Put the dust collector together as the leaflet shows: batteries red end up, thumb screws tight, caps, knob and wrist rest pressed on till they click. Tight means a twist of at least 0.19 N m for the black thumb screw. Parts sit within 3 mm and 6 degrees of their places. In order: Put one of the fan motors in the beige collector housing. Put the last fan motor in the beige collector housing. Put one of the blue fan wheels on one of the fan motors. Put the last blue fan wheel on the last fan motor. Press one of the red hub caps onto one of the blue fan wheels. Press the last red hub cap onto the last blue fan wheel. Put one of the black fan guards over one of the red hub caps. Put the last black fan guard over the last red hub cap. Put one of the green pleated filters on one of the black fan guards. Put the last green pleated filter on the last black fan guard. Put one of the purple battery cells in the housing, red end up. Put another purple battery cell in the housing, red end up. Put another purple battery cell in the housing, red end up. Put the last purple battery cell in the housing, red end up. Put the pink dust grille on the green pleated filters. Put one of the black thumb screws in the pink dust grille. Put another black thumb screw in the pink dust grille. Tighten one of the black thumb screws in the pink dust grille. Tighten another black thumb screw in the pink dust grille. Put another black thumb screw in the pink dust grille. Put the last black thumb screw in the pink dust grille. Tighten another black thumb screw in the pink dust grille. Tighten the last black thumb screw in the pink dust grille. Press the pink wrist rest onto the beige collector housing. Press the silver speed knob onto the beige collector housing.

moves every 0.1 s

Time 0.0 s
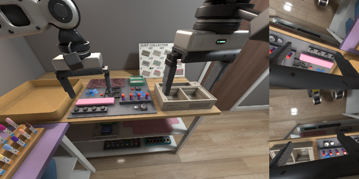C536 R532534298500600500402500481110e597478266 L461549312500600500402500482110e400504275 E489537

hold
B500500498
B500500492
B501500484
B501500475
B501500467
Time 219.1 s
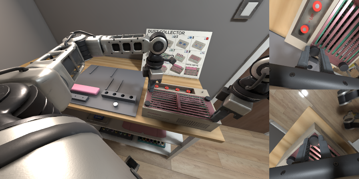C543 R576579296500600500426500432023e599493234 L518579336500600500507500400023e447530340 E537544

R500500500500477500510 L500500500500477500510
R500500500500454500508e505508499 L500500500500453500508e500497500
R500500500500445500500 L500500500500443500500
R500500500500445500500 L500500500500443500500
R500500500500444500500 L500500500500443500500
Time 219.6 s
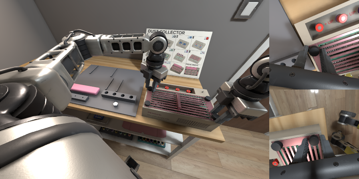C543 R576579296499600500490500400031e601497234 L518579336500600500573500432031e446530340 E537544

R501500500500444500500 L500500500500443500500e501498501
R501500500500444500500 L500500500500443500500
R500501500500444500500 L500500500500443500500
R500500500500445500500 L500500500500443500500
R500500500500445500500e503506499 L500500500500443500500e501497500
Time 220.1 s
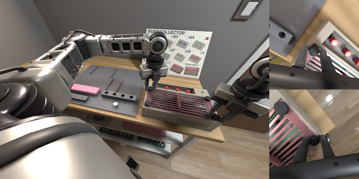C543 R576579296500600500580500440031e605504233 L518579336500600500596500529031e446530340 E537544

R500500500500444500500 L500500500500443500500
R499500500500444500500 L500500500500443500500
R500500500500444500500 L500500500500443500500
R500501500500444501500 L500500500500443500500e501499501
R500500500500444500500 L500500500500443500500
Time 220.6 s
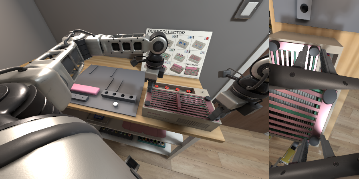C543 R576579296500600500593500537031e607508233 L518579336500600500523500597031e446529340 E537544

R500500500500445500500 L500500500500443500500
R500500500500445500500e502506499 L500500500499443500500e500498500
R500500500500444501500 L500500500500443500500
R500500500500444500500 L500500500500443500500
R500500500500444500500e501504500 L500500500500443500500
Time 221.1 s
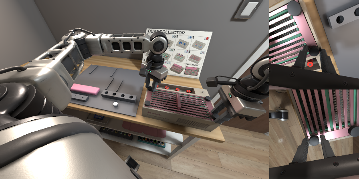C543 R576579296500600500517500598031e608512232 L518579336500600500428500569031e447529340 E537544

R500500500500444500500 L500500500500443500500
R500500500500444500500e501502499 L500500500500443499500e499497500
R500501500500444500500 L500500500500443499500
R500500500500444500500 L500500500500443500500
R500500500499445500500 L500500500500443500500
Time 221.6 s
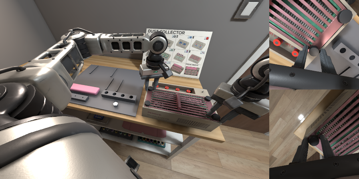C543 R576579296500600501425500566031e609514232 L518579336500600500404500472031e446528340 E537544

R500500500499445500500 L500500500500443500500
R499500501500444500500e500504502 L500500500500443500500e500497500
R500500500500448500500 L500500500500447500500
R500500500500467500500 L500500500500466500500
R500500500500487500500 L500500500500487500500
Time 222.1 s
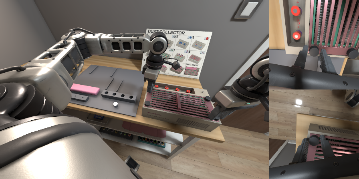C543 R576579296500600500401500483031e609516232 L518579336500600500463500407031e446528340 E537544

R500500500 L500500500
hold
R500500500500504500486 L500500500500504500486
R500500500500523500500 L500500500500523500500
R500500500500544500500 L500500500500544500500
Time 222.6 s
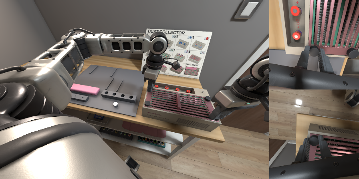C543 R576579296500600500400500494023e609516232 L518579336500600500453500412023e447528340 E537544

R500500500500554500500e499495500 L500500500500555500500e500499499
R500500500500555500492 L500500500500557500500
R500500500500556500500 L500500500500557500492
R500500500500556500500e498492500 L500500500500557500500
R500500500500556500500 L500500500500558500500
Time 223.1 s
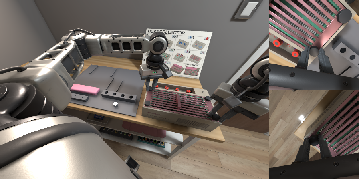C543 R576579296500600500442500581023e608514232 L518579336500600500400500494023e446529340 E537544

R500500500500556500500 L500500500500558500500e500499500
R500500500500556499500 L500500500500557500500
R500500500500556499500 L500500500500557500500
R500500500500556500500 L500500500500557500500
R500500500500556500500e497493501 L501500500500557500500e500498500
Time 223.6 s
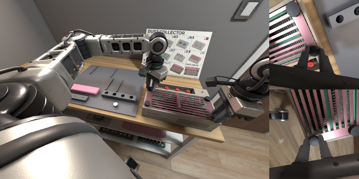C543 R576579296500600500539500592023e608511233 L518579336500600500445500584023e446530340 E537544

R500500500500555500500 L501500500500557500500
R500500500500555500500 L501500500500557500500
R500500500500556500500 L501500500500557500500
R500500500500556500500e496490501 L501500500500557500500e500499500
R500500500500556500500 L501500500500557500500
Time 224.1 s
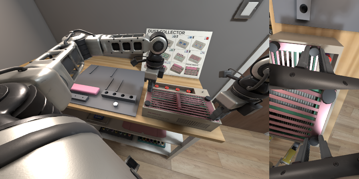C543 R576579296500600500599500515023e606507233 L518579336500600500545500590023e446529340 E537544

R500500500500556500500 L501500500500558500500
R500500500500556500500 L501500500500558500500
R500500500500556500500 L500500500500557500500e500499500
R500500500500556500500 L500500500500557500500
R500500500500556500500e494489502 L500500500500557500500
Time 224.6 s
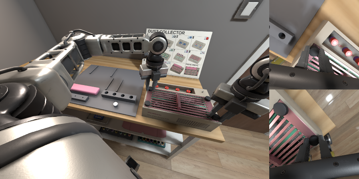C543 R576579296500600500564500423023e604503233 L518579336500600500600500506023e446529340 E537544

R500500500500555500500 L500500500500557500500
R500500500499555500500 L500500500500557500500
R500500500499556500500 L500500500500557500500e501499500
R500500500500556500500 L500500500500557500500
R500500500500556500500 L500500500500557500500
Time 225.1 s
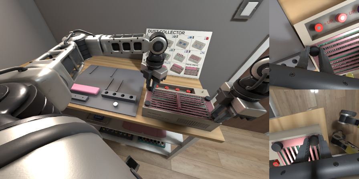C543 R576579296499600500469500405023e601497234 L518579336500600500556500417023e446530340 E537544

R500500500499552500500e490487503 L500500500500554500500
R500500500499533500500 L500500500500534500500
R500500500500513500500 L500500500500513500500
hold
hold
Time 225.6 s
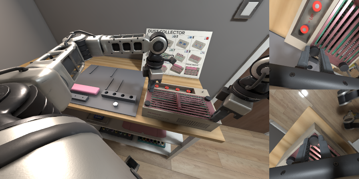C543 R576579296500600500427500432023e598493234 L518579336500600500507500400023e447530340 E537544

R500500500500475500510 L500500500500479500510e501496501
R500500500500451500508 L500500500500458500508
R501500500500441500500 L500500500500449500500
R501500500500440500500 L500500500500448500500
R500500500500440500500 L500500500500448500500
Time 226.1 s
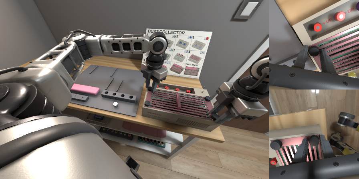C543 R576579296500600500496500400031e602499234 L518579336500600500568500427031e446530340 E537544

R500500500500440500500 L500500500500449500500e500498501
R500500500500440500500 L500500500500449500500
R500500500500440500500e504508499 L500500500500448500500
R500500500500440500500 L500500500500448500500
R500500500500440500500 L500500500500449500500
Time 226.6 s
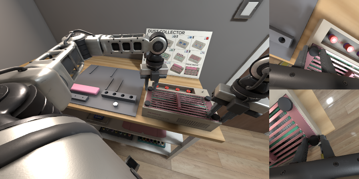C543 R576579296500600500587499451031e605504233 L518579336500600500599500512031e446529340 E537544

R500501500500440501500 L500500500500449500500e501498501
R500500500500440501500 L500500500500448500500
R500500500500440500500 L500500500500448500500
R500500500500440500500e502505499 L500500500500449500500
R500500500500440500500 L500500500499449500500e501498501
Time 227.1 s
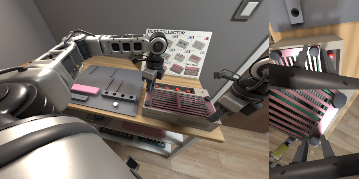C543 R576579296500600500583500555031e607509233 L518579336500600500549499587031e446530340 E537544

R500500500500440500500 L500500500499448500500
R500500500500440500500 L500500500500448500500
R500501500500440501500 L500500500500449500500
R500500500500440501500 L500500500500449500500e501498501
R500500500500440500500 L500500500500448500500
